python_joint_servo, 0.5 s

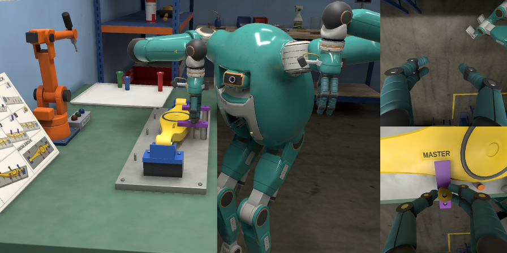R joints 108 32 -66 109 90 -98 -124, 381 39 900, 0 0 -100, -72 -70 1, 19, tips 0 -18 145, 12 17 145, -12 19 147. L joints 117 131 -75 122 -65 102 -119, 297 464 1034, 0 -1 -100, -76 -65 1, 59, tips 0 39 145, 12 -38 147, -12 -38 147. Torso joints 403. Base. Camera 1238 979 1330, -63 -70 -34, -75 66 3
right.servo_j([1.882, 0.555, -1.150, 1.903, 1.570, -1.708, -2.167])
right.gripper.move(0.019)
right.move_thumb(0.000, -0.018, 0.145)
right.move_index(0.012, 0.017, 0.145)
right.move_middle(-0.012, 0.019, 0.147)
left.servo_j([2.049, 2.280, -1.314, 2.121, -1.139, 1.775, -2.079])
left.gripper.move(0.059)
left.move_thumb(0.000, 0.039, 0.145)
left.move_index(0.012, -0.038, 0.147)
left.move_middle(-0.012, -0.038, 0.147)
torso.move(0.403)
base.move(0.000, 0.000, 0.000)

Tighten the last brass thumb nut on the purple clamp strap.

right.servo_j([1.888, 0.563, -1.151, 1.918, 1.577, -1.707, -1.102])
right.gripper.move(0.004)
right.move_thumb(0.000, 0.002, 0.137)
right.move_index(0.012, 0.004, 0.142)
right.move_middle(-0.012, 0.000, 0.140)
left.servo_j([2.050, 2.281, -1.313, 2.122, -1.139, 1.776, -2.079])
left.gripper.move(0.061)
left.move_thumb(0.000, 0.040, 0.145)
left.move_index(0.012, -0.039, 0.147)
